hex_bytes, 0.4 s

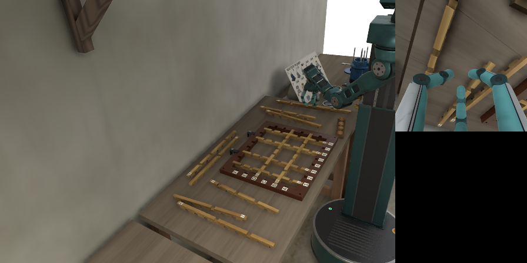R 589 995 1820, -5 100 -3, -58 -5 -81, 35, tips 0 -26 152, 22 13 152, -22 13 152. Base. Camera 1072, -6 52 85, 99 12 0

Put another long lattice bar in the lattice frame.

800800800800800800C308008008008008008008008008005FC800800
